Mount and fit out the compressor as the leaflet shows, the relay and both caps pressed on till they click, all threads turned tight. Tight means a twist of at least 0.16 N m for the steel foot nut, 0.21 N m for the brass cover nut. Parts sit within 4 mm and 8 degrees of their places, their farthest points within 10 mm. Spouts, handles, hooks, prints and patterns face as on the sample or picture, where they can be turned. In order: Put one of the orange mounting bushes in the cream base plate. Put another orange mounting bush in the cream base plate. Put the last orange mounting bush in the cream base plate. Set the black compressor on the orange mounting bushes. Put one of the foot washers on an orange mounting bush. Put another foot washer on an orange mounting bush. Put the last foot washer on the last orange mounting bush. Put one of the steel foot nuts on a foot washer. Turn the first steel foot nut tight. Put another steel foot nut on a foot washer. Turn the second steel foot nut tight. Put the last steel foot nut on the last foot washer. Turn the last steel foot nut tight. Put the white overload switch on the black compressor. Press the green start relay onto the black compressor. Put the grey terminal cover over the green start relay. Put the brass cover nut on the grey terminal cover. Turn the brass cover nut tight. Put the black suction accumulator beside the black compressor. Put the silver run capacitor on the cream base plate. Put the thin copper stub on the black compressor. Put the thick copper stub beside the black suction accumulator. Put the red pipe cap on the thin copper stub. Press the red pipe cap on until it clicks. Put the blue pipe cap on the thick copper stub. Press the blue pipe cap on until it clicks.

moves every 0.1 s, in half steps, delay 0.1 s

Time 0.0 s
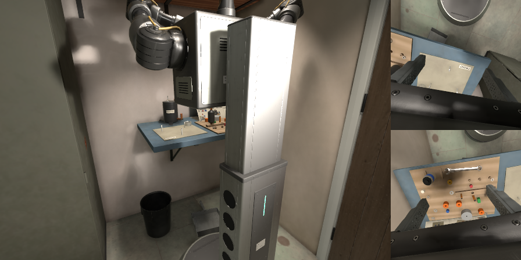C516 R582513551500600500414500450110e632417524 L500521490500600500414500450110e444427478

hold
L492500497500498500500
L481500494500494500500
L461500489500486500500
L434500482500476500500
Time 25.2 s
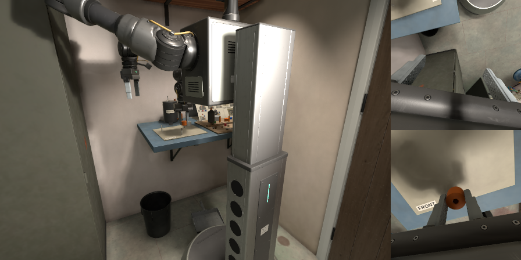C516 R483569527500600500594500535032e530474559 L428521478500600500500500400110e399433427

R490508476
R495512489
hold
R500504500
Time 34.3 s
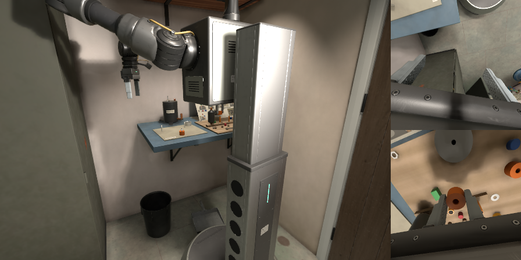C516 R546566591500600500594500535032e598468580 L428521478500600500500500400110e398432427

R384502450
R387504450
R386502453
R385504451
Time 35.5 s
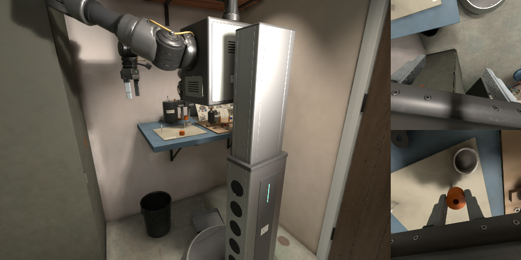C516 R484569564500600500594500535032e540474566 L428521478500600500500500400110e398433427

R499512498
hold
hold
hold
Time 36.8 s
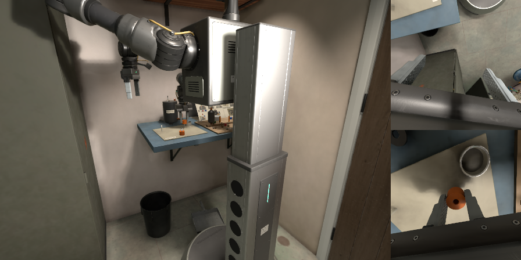C516 R483577564500600500594500535032e537479564 L428521478500600500500500400110e398433427

R500532500
R500520500
R502510499
hold
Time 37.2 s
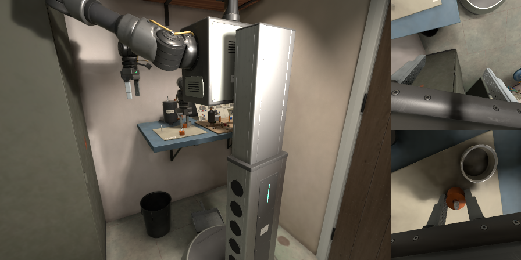C516 R483583564500600500594500535032e536484563 L428521478500600500500500400110e398433427

hold
R500502500500500500510
R500502500500500500508
hold
hold
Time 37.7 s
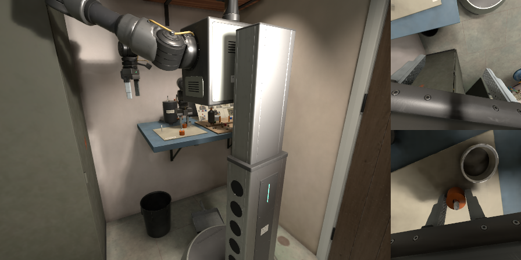C516 R483583564500600500594500535042e536484563 L428521478500600500500500400110e398433427

hold
hold
R502486499
R503470501
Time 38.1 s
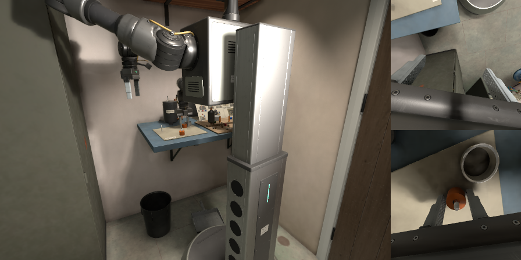C516 R483584564500600500594500535040e536484563 L428521478500600500500500400110e398433427

R506446504500502500500
R514430506499504498504
R529426512497508499500
R549440520497512499500
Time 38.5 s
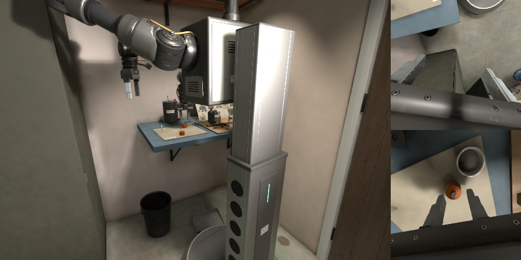C516 R484572565500600500594500533041e539478565 L428521478500600500500500400110e398433427

R575464531495520498500
R595482541493524499500e594482544
R611496546492528497500
R617500548492528497500
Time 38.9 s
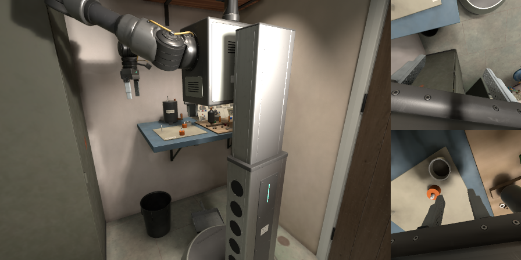C516 R497565570500600497598500522044e553472573 L428521478500600500500500400110e398433427

R617502548493530499500
R616502546493530499500
R614502547493530499500
R617504548493530499500e610498509
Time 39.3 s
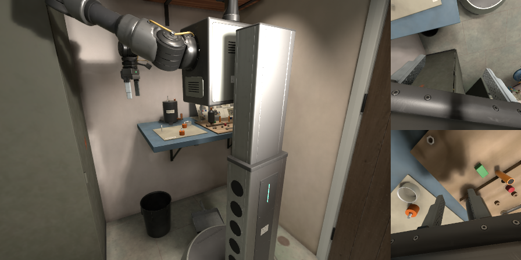C516 R524566581500600491600500498044e577472579 L428521478500600500500500400110e399433427

R617504548493530499500
R615502549494528501500
R615504549494528501500
R615502549492528502500
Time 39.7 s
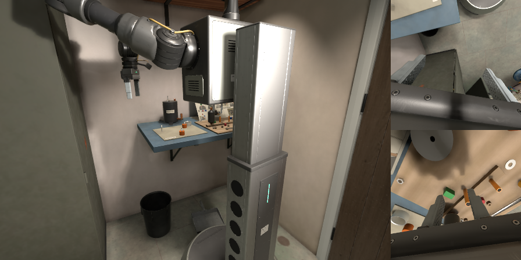C516 R548566591497599487598500478044e599472580 L428521478500600500500500400110e398432427

R614502547494530501500
R609502545494528501500
R594504539496524502500
R577510532496520502500
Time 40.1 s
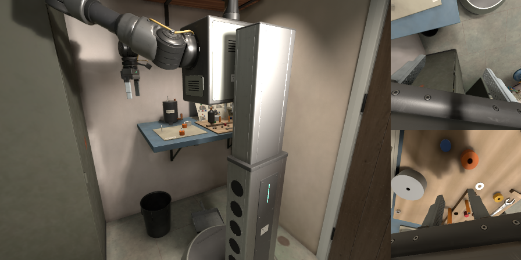C516 R570567601492598483591500459044e616474577 L428521478500600500500500400110e398432427

R555522523496514502500
R535534516498508501500
R517536507500504500500
R505526502
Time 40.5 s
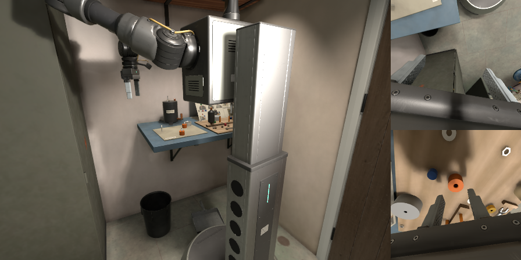C516 R580571605490598482587500451044e623477575 L428521478500600500500500400110e398432427

R500514500
hold
hold
hold
R499508498e496494502
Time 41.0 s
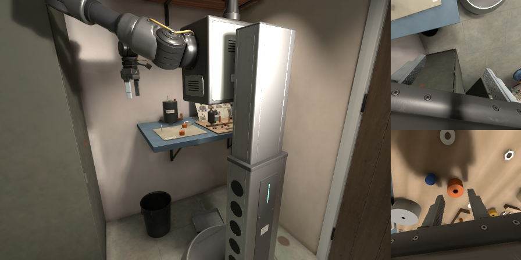C516 R581575605490598482587500451044e622479575 L428521478500600500500500400110e398432427

R499518498e493502504
R500528500
R501534502
R500532500
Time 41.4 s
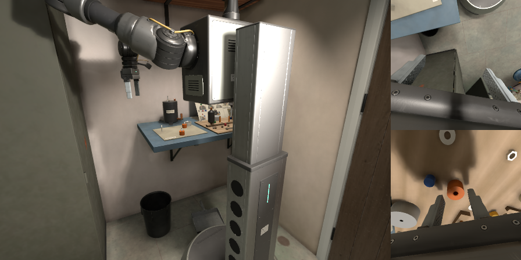C516 R581577605490598482587500451044e621479575 L428520478500600500500500400110e398432427

R500520500
R500508500
hold
hold
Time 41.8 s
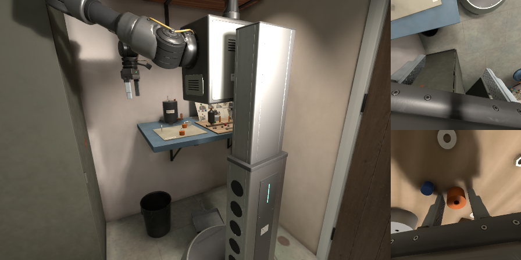C516 R581582605490598482587500450044e620482575 L428521478500600500500500400110e398432427

R500500500500500500496
hold
hold
R499500498500500500496
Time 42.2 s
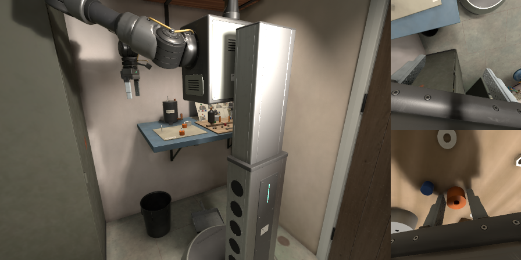C516 R581582605490598482587500451040e620482575 L428521478500600500500500400110e398432427

hold
R500500500500500500496
hold
R500500500500500500496
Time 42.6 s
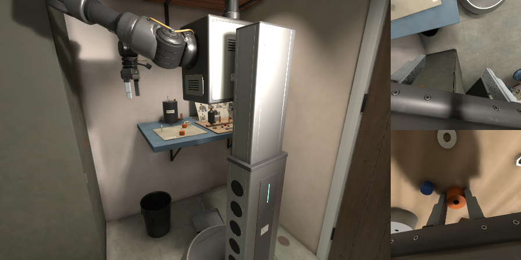C516 R581582605490598482587500451033e620482575 L428521478500600500500500400110e398432427

hold
R500500500500500500496
hold
R500500500500500500505
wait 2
R499486498
R496472497
R482458496
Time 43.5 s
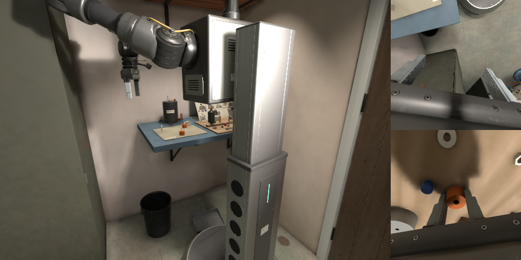C516 R581582605490598482587500451032e620482575 L428521478500600500500500400110e398432427

R465452493
R436462486
R411476481
R389486476
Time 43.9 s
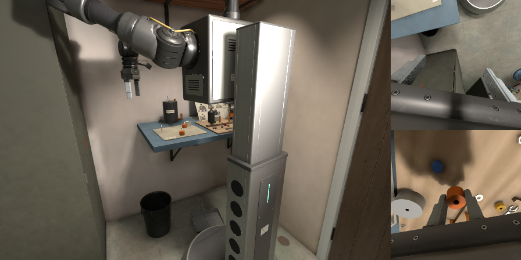C516 R571573603490598482587500450032e619478576 L428521478500600500500500400110e398432427

R378486473
R372486469e413498515
R374488466e410496513
R375486459e408494509
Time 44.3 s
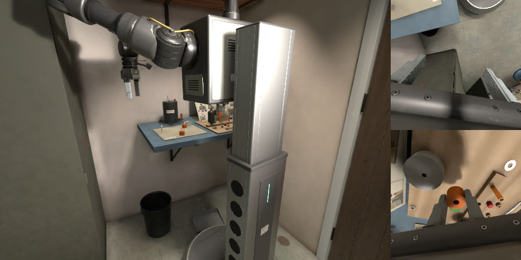C516 R550571598490598482587500450032e604478579 L428521478500600500500500400110e398432427

R379486452
R382486446
R387488439
R390486431
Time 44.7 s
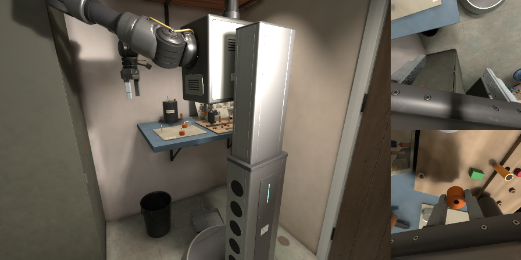C516 R522568587490598482587500450032e585477580 L428521478500600500500500400110e398432427

R394486426
R398486420
R403486417
R408488417e414496477
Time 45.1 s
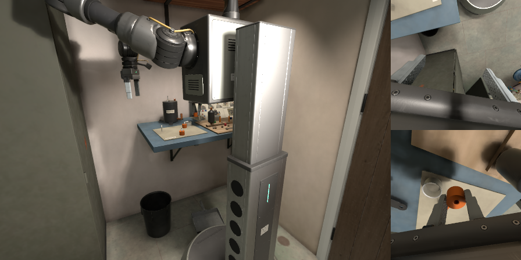C516 R501565572490598482587500450032e568478578 L428521478500600500500500400110e398432427

R415488422
R428490434
R442492449
R462494466
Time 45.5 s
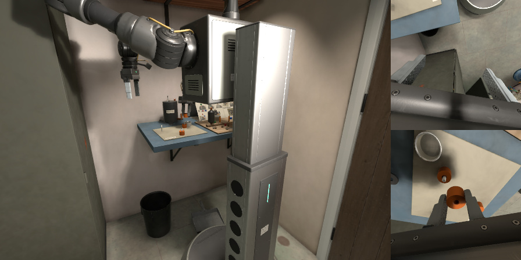C516 R485563557490598482587500451032e551478572 L428521478500600500500500400110e398432427

R478496480
R491498491
hold
hold
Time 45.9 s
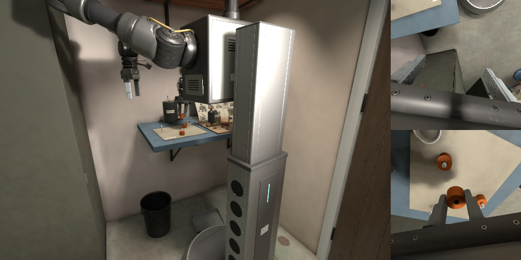C516 R480562553490598482587500451032e546478569 L428521478500600500500500400110e398432427

hold
R500500500 B502500505
B509500518
B518501537
R494502501499500498500 L496502500 B525501553
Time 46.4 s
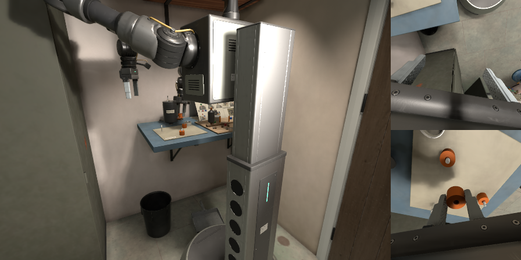C516 R476562553490598482588501453032e543478571 L426520475500600500503500400110e398432426

L491504500 B528502560
B528501558
R501498497 B524501550
B517501534
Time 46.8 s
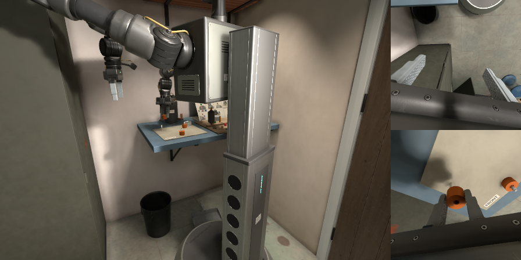C516 R448563548494598480595499469032e513478576 L412521464500600500520500402110e394432410

B507500517
R507496501 L505498502
L505498502
hold
